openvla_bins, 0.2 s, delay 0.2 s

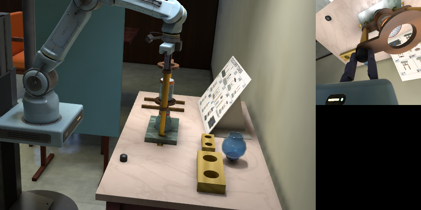R 40 -158 1545, -9 93 35, 28 -31 91, 26. Camera 702, 7 -94 -35

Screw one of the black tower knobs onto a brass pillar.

130 129 125 121 206 157 56
